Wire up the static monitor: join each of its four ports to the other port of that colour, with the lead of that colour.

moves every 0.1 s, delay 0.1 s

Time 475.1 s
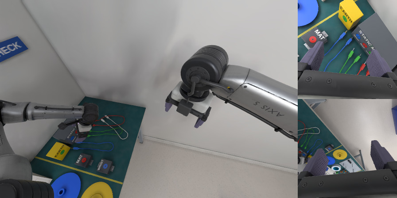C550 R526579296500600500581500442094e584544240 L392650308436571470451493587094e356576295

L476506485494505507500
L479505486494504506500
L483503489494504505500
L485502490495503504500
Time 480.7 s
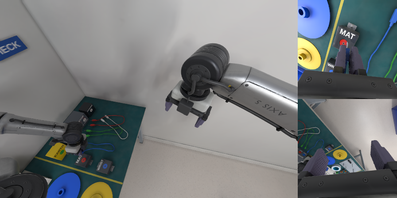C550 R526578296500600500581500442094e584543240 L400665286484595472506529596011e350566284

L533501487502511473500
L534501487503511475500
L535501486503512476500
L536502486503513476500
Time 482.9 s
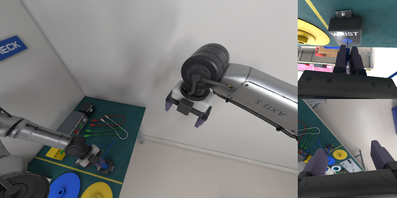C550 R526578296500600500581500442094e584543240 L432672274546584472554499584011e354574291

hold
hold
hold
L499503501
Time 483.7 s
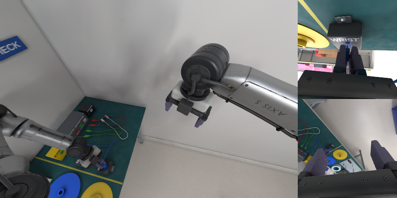C550 R526578296500600500581500442094e584543240 L432675274547584471554499584011e355576293

L500512500
L500512500
hold
L500507500
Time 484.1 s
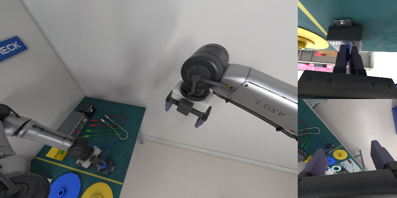C550 R525578296500600500581500442094e584543239 L432677274547583471554499584011e356578294

L500504500
L500501501
L500499501
hold
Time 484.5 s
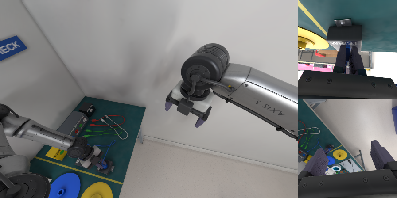C550 R526578296500600500581500442094e584543240 L432677274547584471554499584011e356577294

hold
L500499501500500500513
hold
hold
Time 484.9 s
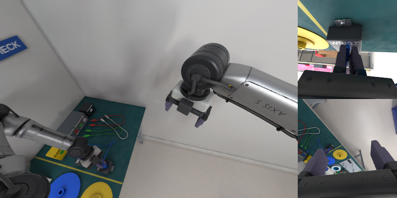C550 R526578296500600500581500442094e584543240 L432677274547584471554499584011e356577294

hold
hold
hold
L499499500
L497497501
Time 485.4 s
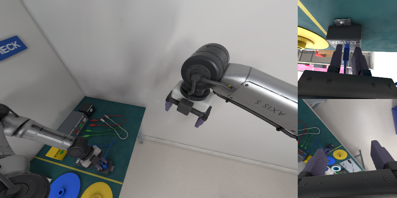C550 R526578296500600500581500442094e584543240 L432676274547584471554499584024e356577294

L495493503
L490488506500500501500
L486484510501499502512e487482483
L482487515502497508500e489485482
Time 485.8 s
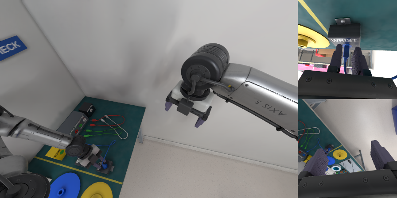C550 R526578296500600500581500442094e584543240 L430674276546584471554499584024e354574291

L480493519503495514500
L478499523504493521500
L477503525506491525500
L476505527507490527500
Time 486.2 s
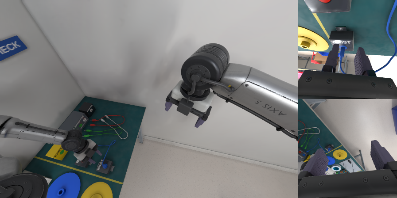C550 R526578296500600500581500442094e584543240 L422670283532592477548505588036e351569286

L476505527506490528500
L476505527506490528500
L476504527506491528500
L475504526506491528500
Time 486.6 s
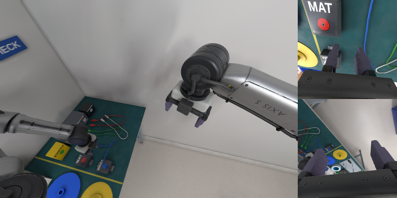C550 R526578296500600500581500442094e584543240 L412672294497599488532513594036e353572290

L475503526506490528500
L476503525507490528500
L476502525506491528500
L476502525506491528500
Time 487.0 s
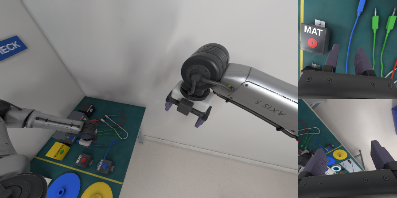C550 R526578296500600500581500442094e584543240 L402673304460592494513512598036e358578297

L476501525506490528500
L478501523506491527500
L480501521505491525500e522517518
L485501516504493520500
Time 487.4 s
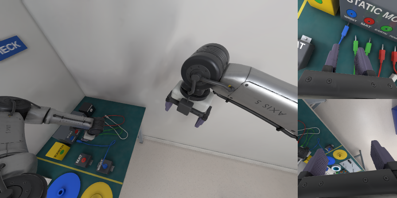C550 R526578296500600500581500442094e584543240 L392673315429570493496505600036e366586304

L490500512503496513500
L494500505501498507500
hold
hold
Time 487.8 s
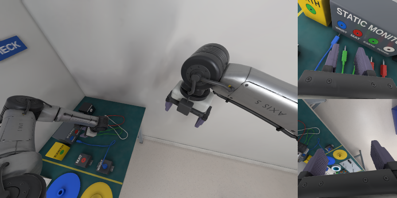C550 R526578296500600500581500442094e584543240 L387674320417555490488500599036e371590308

hold
L500508500500500499489
L498515499
L498520499500500500500
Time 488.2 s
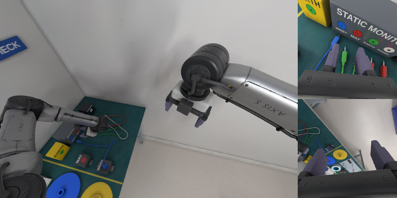C550 R526578296500600500581500442094e584543240 L387674320417555490488500599036e371590308

L498520499
L500516500
L500511500
hold
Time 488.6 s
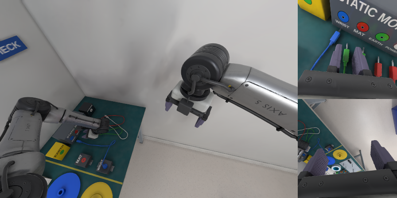C550 R526578296500600500581500442094e584543240 L386682319417554490488500599025e374594310

L500502500
hold
L500500500500500500475
hold
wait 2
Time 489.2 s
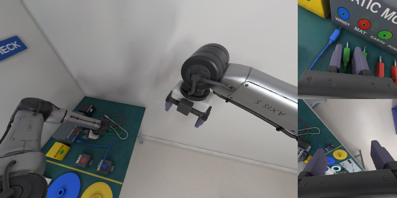C550 R526578296500600500581500442094e584543240 L386684319417554490488500599025e375595310

hold
hold
hold
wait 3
L500496499
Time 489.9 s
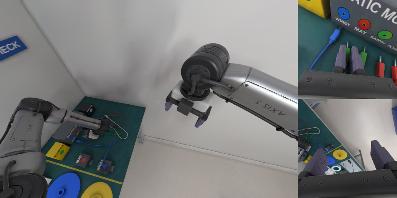C550 R526578296500600500581500442094e584543240 L386684319417554490488500599011e375595310

L499490497500501500500
L497482491500503500500
L494477482500506500500
L490480469500510500500
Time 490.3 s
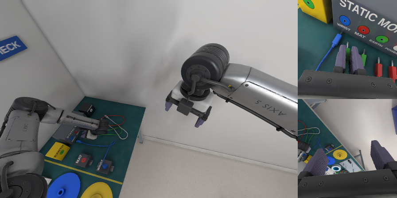C550 R526578296500600500581500442094e584543240 L386678317417555492491499600011e373593309

L486488457500514501500
L485495450499516501500
L485499450499515500500
L484500458500513500500
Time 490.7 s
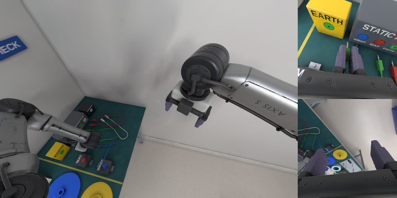C550 R526578296500600500581500442094e584543240 L381674300417554509510500599011e365588303

L484500468500510500500
L487500483500506500500
L491500494
hold
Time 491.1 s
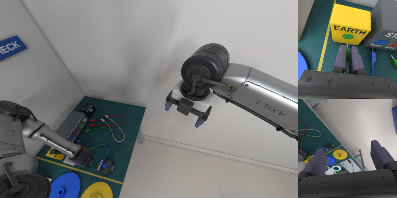C550 R526578296500600500581500442094e584543240 L375674289418554519523500597011e362588300

hold
L500500500
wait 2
L498500501
L495500501
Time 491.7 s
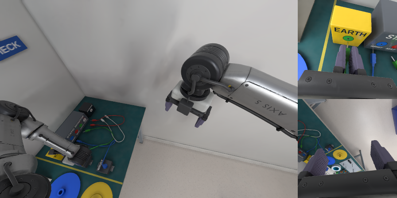C550 R526578296500600500581500442094e584543240 L374674289418554519523500597011e361587299

L494500501
L494500501
L495500501
L495500501
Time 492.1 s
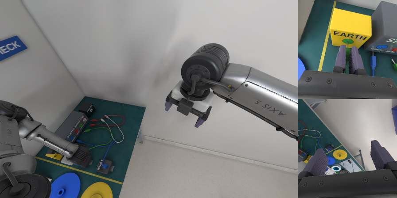C550 R526578296500600500581500442094e584543240 L372674289418555519523500597011e361586298

hold
hold
hold
L496500501
L491500502
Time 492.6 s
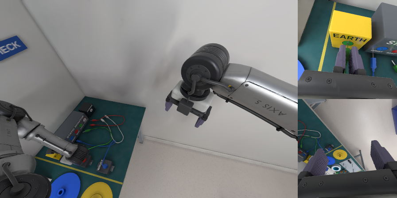C550 R526578296500600500581500442094e584543240 L371674289418554519523500597011e360585298

L488499503
L488499503
L487498503
L485498504
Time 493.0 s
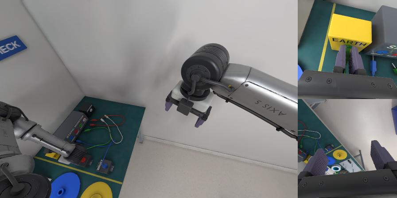C550 R526578296500600500581500442094e583543240 L368674290419555519522500597011e358583296

L486498503
hold
L490498502
L495499501
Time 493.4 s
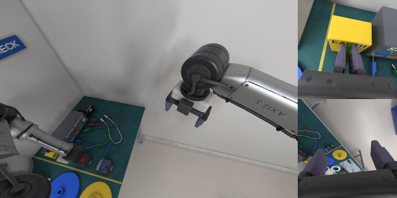C550 R526578296500600500581500442094e583543240 L367674290420556519523500597011e357581296

L500500500
L503500499
L504500499
hold
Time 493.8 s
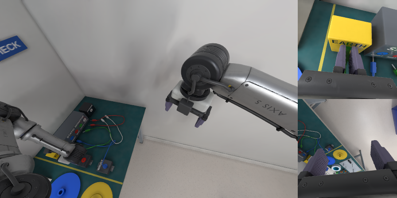C550 R525578296500600500581500442094e584543240 L368674290418555519523499597011e359583297

hold
L503500499500500500513
hold
hold
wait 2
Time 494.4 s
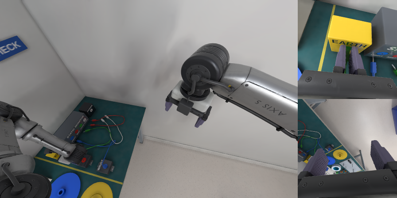C550 R526578296500600500581500442094e584543240 L368674290418554519522499597011e359584297

hold
L501498500
L503495500
L506492501
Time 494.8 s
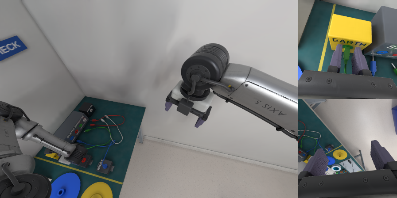C550 R526578296500600500581500442094e584543240 L369674290418554519523499597024e359584297

L508489505
L510491514500501500512
L511497525
L512504535500501500500
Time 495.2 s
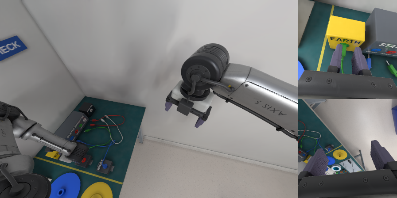C550 R526578296500600500581500442094e584543240 L372670292418554520523499597024e358582297

L512508539500502500500
L511509535
L508507525
L504504514
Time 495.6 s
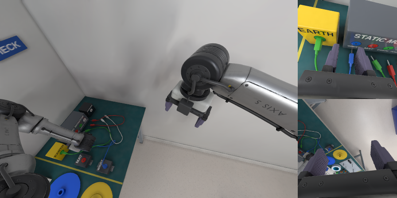C550 R526578296500600500581500442094e584543240 L376672307419554521525500597036e361585300

hold
hold
L500500500
hold
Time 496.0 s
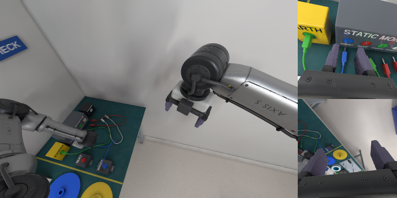C550 R526578296500600500581500442094e584543240 L378673310419554521525500597036e362586301

L499504500500500500489
L498511500e506504506
L498517500
L499520501
L499519500
